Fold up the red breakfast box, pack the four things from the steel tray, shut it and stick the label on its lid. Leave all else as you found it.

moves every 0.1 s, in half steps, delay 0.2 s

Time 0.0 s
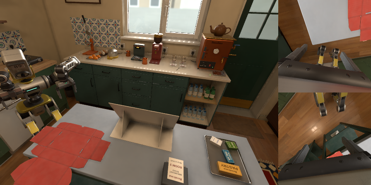C533 R289654444500600500565500576110e226611412 L363654479500600500435500424110e356612549

hold
R500496500 L500496500
R500484500e500484500 L500484500e500484500
R500468500e500466500 L500468500e500466500
R500456500e500456500 L500456500e500456500
R500448500e502456501 L500448500e498456499
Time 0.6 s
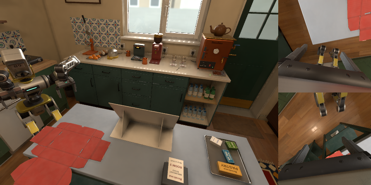C533 R289651444500600500565500576110e226610412 L363651478500600500435500424110e356610549

R500450500e502456501 L500450500e498458499
R500458500e500458500 L500458500e500458500
R500460500e500458500 L500460500e500458500
R500460500e500458500 L500460500e500458500
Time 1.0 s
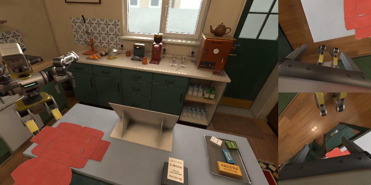C533 R289640444500600500565500576110e226601412 L363641479500600500435500424110e355601549

R500458500e500458500 L500458500e500458500
R500458500e500458500 L500458500e500458500
R500464500e500460500 L500464500e502460501
R500476500e500466497 L500474500e503466503
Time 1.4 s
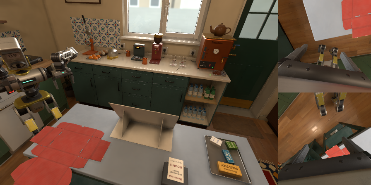C533 R289631444500600500565500576110e226591412 L363631479500600500435500424110e355591549

R500490500e500482497 Le503482503
hold
hold
hold
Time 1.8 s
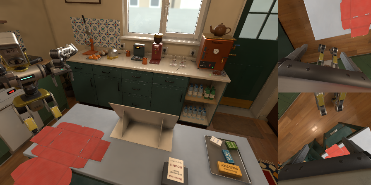C533 R289627444500600500565500576110e226584412 L363627479500600500435500424110e356584549

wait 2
L501500498498500499500
L505500494498502496500
L512500489495504491500
L517502483490506487500
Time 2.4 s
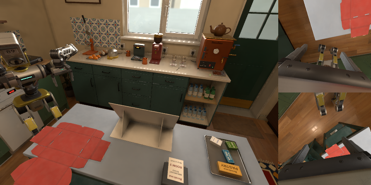C533 R289627444500600500565500576110e226584412 L363627478500600499435500424110e356585549

L521500478488510483500
L527498470485512477500
L531494463482516472500
L533488457480520468500e493492505
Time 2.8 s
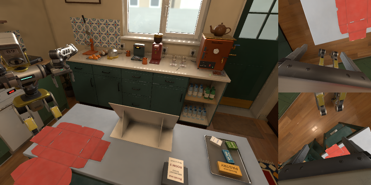C533 R289627444500600500565500576110e226584412 L366627475510599493432502427110e356585550

L535482451478524464500e493490505
L533474444476530460500e495494506
L530464439476534454500e496496507
L521454434475540448500e496496507
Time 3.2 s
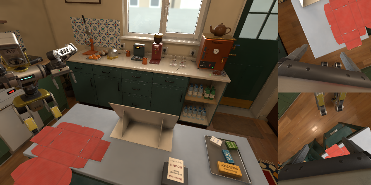C533 R289627444500600500565500576110e226584412 L374625465531592476423509437110e355584550

L506442430475546446500e496494507
L492434428476552441500e497496510
L475430430478556438500e498496509
L458432434481560435500e500500510
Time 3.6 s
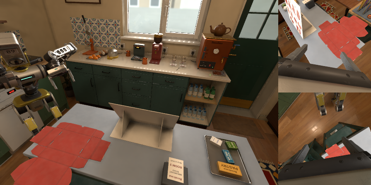C533 R289627444500600500565500576110e226584412 L378615451550569448414531459110e354583552

L447438441483562432500e505504509
L445448450487562427500
L451460459492558421500
L460472470496554417500e522530508
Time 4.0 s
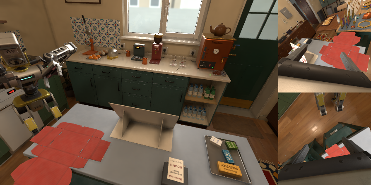C533 R289627444500600500565500576110e226584412 L370601437545535418427568489110e354582553

L467482480496550411500
L465488492492548406500
L452492502492548400500
L437498513491550391500
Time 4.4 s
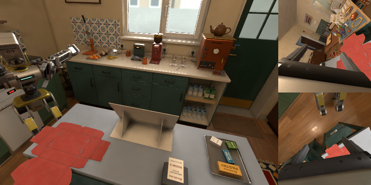C533 R289627444500600500565500576110e226585412 L360594430521510403482598506110e358588555

L426508524489552385500
L424520536487552380500
L428536547485552379500e511524522
L439554556485554379500
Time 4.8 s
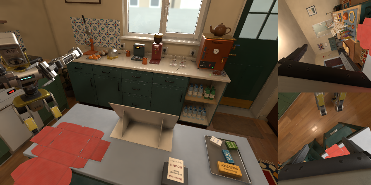C533 R289627444500600500565500576110e226584412 L347594432486500401560580492110e363595558

L455570561486554382500
L476584563489552387500
L496590564491552391500
L513592565496550395500
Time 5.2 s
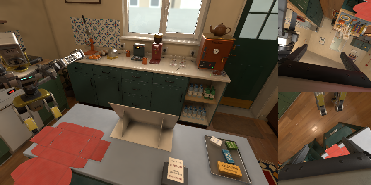C533 R289627444500600500565500576110e226584412 L334605444455519412589502455110e365600564

L531592567500548402500e503518521
L545586568504548410500e505522519
L557580565509546417500e503518518
L563570565513542425500e501514514
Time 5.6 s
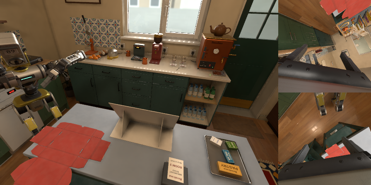C533 R289627444500600500565500576110e226584412 L336625458454554429543444429110e366604569

L566560562515540432500e501514514
L568550559517536439500e500510513
L567540557519530446500e500510513
L562530554520526454500e500510513
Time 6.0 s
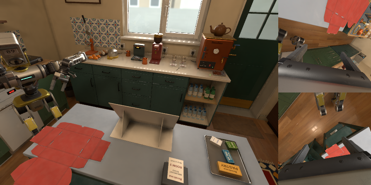C533 R289627444500600500565500576110e226584412 L350641473473581447482442420110e366608573

L556524549519522461500e500508510
L550518543518518468500e499506507
L542512537517516473500e499504507
L533506530513512477500e499504504
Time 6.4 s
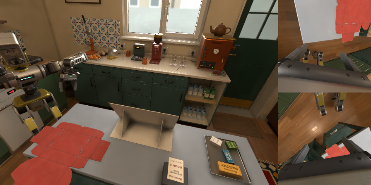C533 R289627444500600500565500576110e226584412 L364648485495593463449466421110e366610576

L523504522510508485500
L517502514506504492500
L508502506504502495500
L502500501
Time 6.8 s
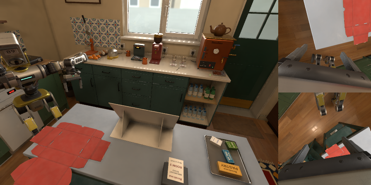C533 R289627444500600500565500576110e226585412 L371650491508596473437484424110e366612577

hold
hold
L500500500
E506506
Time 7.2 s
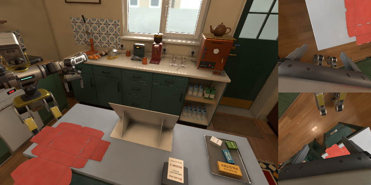C533 R289627444500600500565500576110e226585412 L372650492510596474436486425110e366611577

E521523
E538541
E542545
E530532
hold
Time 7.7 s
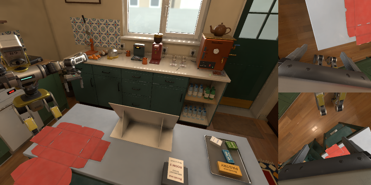C533 R289627444500600500565500576110e226585412 L372650492510596474436486425110e366611577

hold
hold
hold
hold
hold
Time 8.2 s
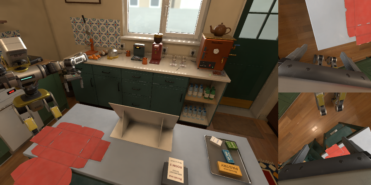C533 R289627444500600500565500576110e226585412 L372650492510596474436486424110e366611577

B500500501
B500500505
B500500512
B500500520
B500500528
B500500536
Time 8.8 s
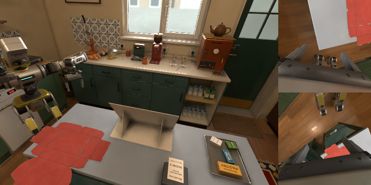C533 R291627445500600500563500577110e228585412 L373650495511596474438486423110e365611579

R501500502 L501500502 B500500543
B500500549
B500500555
B500500561
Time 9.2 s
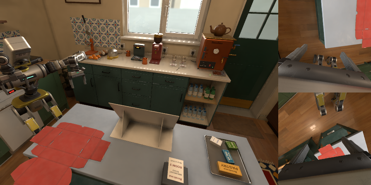C533 R300627450500600500554500584110e240585410 L375650510513596476447486416110e358611591

L498500501 B500500566
B500500570
L501500502 B500500574
B500500578
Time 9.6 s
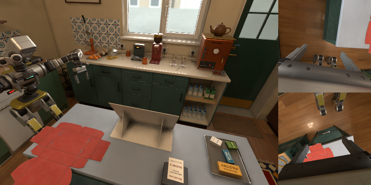C533 R313627461500600500537500593110e260585409 L375650534518596479464486408110e343612609

B500500580
B500500581
B500500582
B500500582
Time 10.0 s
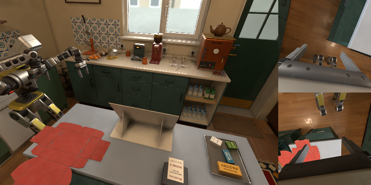C533 R325627477500600500513500599110e286585414 L368650563522596483487486402110e320612628

B500500581
B500500580
B500500578
B500500575
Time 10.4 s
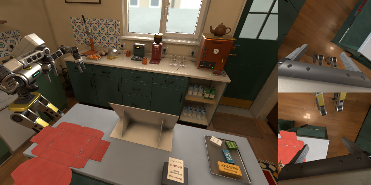C533 R334627496500600500488500599110e312585426 L354650590526596490512486402110e291612642

B500500571
B500500567
B500500562
B500500557
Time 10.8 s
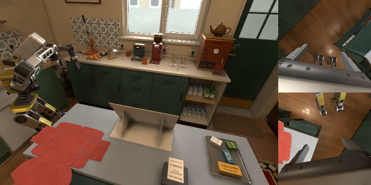C533 R337627515500600500466500594110e332585442 L336650612528596496534486407110e262612648

L501500498 B500500551
B500500544
B500500537
B500500530
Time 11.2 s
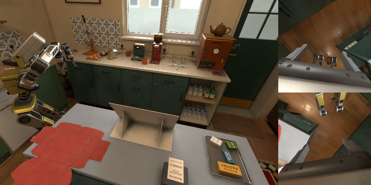C533 R337627530500600500451500587110e344585458 L320650624528596500549486414110e240612647

B500500523
L501500498 B500500515
R501500498 B500500507
hold
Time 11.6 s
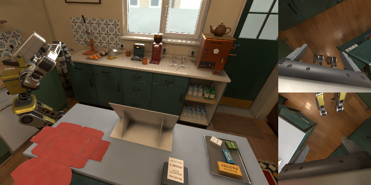C533 R336627537500600500444500583110e350585467 L311650630528596503556486418110e228612646

hold
hold
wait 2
B505500500
B513500500
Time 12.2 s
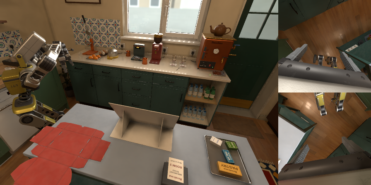C533 R336627537500600500443500582110e351585468 L310650630528596503557486419110e226611645

B522500500
B529500500
B536500500
B542500499
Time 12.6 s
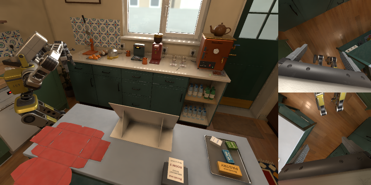C533 R340627540500600500443500582110e355585471 L314650633528596503557486419110e230611648

B549500499
B554500500
B559500500
B563500499
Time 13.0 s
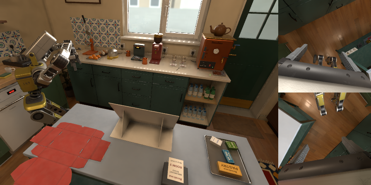C533 R355627550500600500443500582110e370585481 L329650643528596503557486419110e246611659

B566500499
B568500500
B570500500
B571500499
